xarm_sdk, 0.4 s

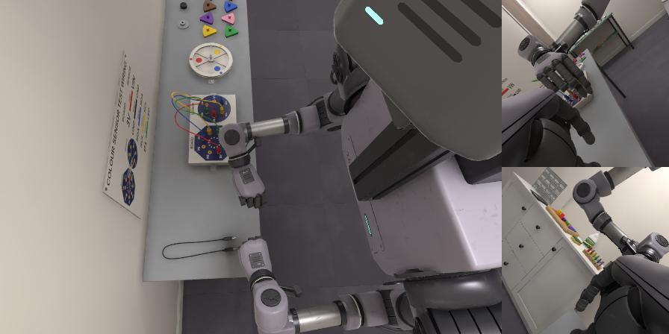R 233 -109 934, 0 39 -92, -34 87 36, 10, tips 15 29 124, 22 64 125, 5 44 74, -11 40 66, -27 37 59. L 254 34 932, 9 -21 -97, -2 98 -21, 10, tips 15 -29 124, 22 -64 126, 5 -43 74, -11 -40 66, -27 -38 59. Base. Camera 327 120 1812, -10 -37 -92, -99 14 6
right.set_servo_cartesian([233.1, -108.5, 933.9, 158.5, 7.4, -161.2])
right.set_gripper_position(93)
right.move_thumb(14.5, 28.7, 124.5)
right.move_index(22.0, 64.4, 125.4)
right.move_middle(5.0, 43.9, 73.7)
right.move_ring(-11.3, 39.9, 65.7)
right.move_little(-27.0, 37.3, 59.1)
left.set_servo_cartesian([254.3, 34.2, 932.4, -167.9, 4.8, -178.1])
left.set_gripper_position(93)
left.move_thumb(15.0, -28.5, 124.4)
left.move_index(22.0, -64.5, 125.6)
left.move_middle(5.0, -43.5, 74.0)
left.move_ring(-11.3, -40.1, 66.1)
left.move_little(-27.1, -37.8, 59.4)
base.move(0.0, 0.0, 0.0)

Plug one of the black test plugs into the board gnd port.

right.set_servo_cartesian([270.8, -101.9, 932.0, 164.1, -7.1, -169.4])
right.move_thumb(14.3, 28.7, 124.2)
right.move_index(21.8, 64.3, 125.5)
right.move_middle(5.0, 43.9, 73.8)
right.move_ring(-11.4, 40.2, 65.5)
right.move_little(-27.4, 37.7, 58.6)
left.set_servo_cartesian([296.5, 25.1, 908.6, -174.1, -11.3, -173.5])
left.set_gripper_position(87)
left.move_thumb(14.4, -29.3, 123.6)
left.move_index(21.8, -64.3, 125.6)
left.move_middle(5.0, -43.6, 73.6)
left.move_ring(-11.3, -39.7, 66.1)
left.move_little(-27.4, -37.8, 59.5)
base.move(0.0, -0.1, 0.0)
